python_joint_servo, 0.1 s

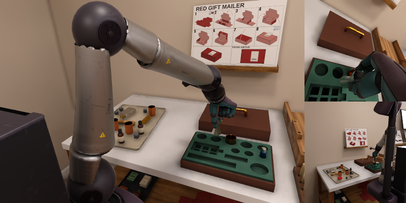R joints 50 12 19 105 7 27 -16, 492 -235 138, 0 1 -100, 93 -37 -1, 6, tips 16 31 124, 16 59 125, 6 45 63, -10 43 56, -22 42 51. Torso joints 569. Base. Camera -203 -313 521, 82 42 -39, 42 -90 -7
arm.servo_j([0.875, 0.218, 0.336, 1.841, 0.118, 0.469, -0.279])
arm.gripper.move(0.006)
arm.move_thumb(0.016, 0.031, 0.124)
arm.move_index(0.016, 0.059, 0.125)
arm.move_middle(0.006, 0.045, 0.063)
arm.move_ring(-0.010, 0.043, 0.056)
arm.move_little(-0.022, 0.042, 0.051)
torso.move(0.569)
base.move(0.000, 0.000, 0.000)

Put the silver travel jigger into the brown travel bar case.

arm.servo_j([0.926, 0.357, 0.308, 1.660, 0.055, 0.509, -0.255])
arm.gripper.move(0.000)
arm.move_thumb(0.017, 0.042, 0.121)
arm.move_index(0.018, 0.047, 0.122)
arm.move_ring(-0.011, 0.044, 0.055)
